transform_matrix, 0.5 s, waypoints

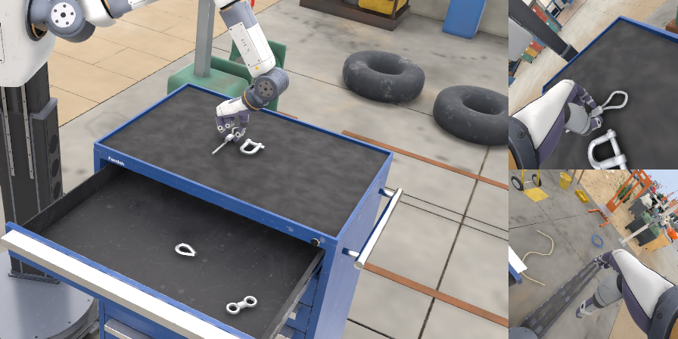R 450 37 1198, 0 0 -100, 100 0 0, 96, tips 15 -12 123, 21 106 124, 4 106 125, -13 107 122, -28 104 102. L -9 626 978, 0 -1 -100, 35 94 0, 11, tips 15 -29 124, 15 -65 125, 7 -45 63, -10 -42 56, -22 -42 51. Base. Camera 1444 745 1835, -84 -2 -55, -10 99 12
right matrix: 0.000 1.000 -0.001 0.450 1.000 0.000 0.001 0.037 0.001 -0.001 -1.000 1.198; gripper: 0.096; thumb: 0.015 -0.012 0.123; index: 0.021 0.106 0.124; middle: 0.004 0.106 0.125; ring: -0.013 0.107 0.122; little: -0.028 0.104 0.102
left matrix: -0.936 0.352 0.000 -0.009 0.352 0.936 -0.005 0.626 -0.002 -0.005 -1.000 0.978; gripper: 0.011; thumb: 0.015 -0.029 0.124; index: 0.015 -0.065 0.125; middle: 0.007 -0.045 0.063; ring: -0.010 -0.042 0.056; little: -0.022 -0.042 0.051
base: 0.000 0.000 0.000

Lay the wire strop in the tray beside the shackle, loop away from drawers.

right matrix: 0.000 1.000 0.000 0.449 1.000 0.000 0.000 0.038 0.000 0.000 -1.000 1.198
left matrix: -0.936 0.352 0.001 -0.009 0.352 0.936 0.001 0.625 0.000 0.001 -1.000 0.975; gripper: 0.000; thumb: 0.015 -0.031 0.123; index: 0.016 -0.063 0.124; middle: 0.007 -0.044 0.063; ring: -0.010 -0.043 0.056
